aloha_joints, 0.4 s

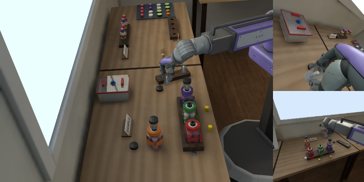R joints -8 97 92 -37 -91 80, 657 -29 170, 0 0 -100, 26 -97 0, 24, tips 15 27 122, 24 66 123, 6 66 123, -8 29 64, -17 31 56. Torso joints 684. Base. Camera 1130 1054 1071, -21 -74 -64, -93 34 -9
[-0.131, 1.688, 0.092, -0.643, -1.585, 1.393, 0.26, 0.015, 0.027, 0.122, 0.024, 0.066, 0.123, 0.006, 0.066, 0.123, -0.008, 0.029, 0.064, -0.017, 0.031, 0.056, 0.684, 0.000, 0.000, 0.000]

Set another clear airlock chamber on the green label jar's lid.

[-0.302, 1.730, 0.110, -0.652, -1.720, 1.502, 0.10, 0.017, 0.045, 0.116, 0.023, 0.055, 0.121, 0.006, 0.057, 0.120, -0.008, 0.029, 0.063, -0.016, 0.031, 0.057, 0.684, 0.000, 0.000, 0.000]
